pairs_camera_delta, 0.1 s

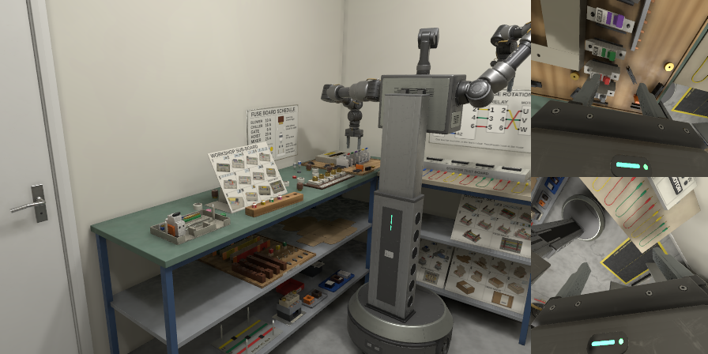R 1215 -449 2078, 1 97 25, 94 -10 34, 110. L 591 -201 2705, 1 97 25, 78 15 -61, 66. Base. Camera 635, -1 -97 -25

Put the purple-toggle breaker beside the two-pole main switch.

R: position x=+0 y=+0 z=+0 | L: position x=+2 y=-14 z=+51 rotation rx=+0.5 ry=+0.7 rz=+0.1 | base forward=+0 left=+0 turn_left=+0.0
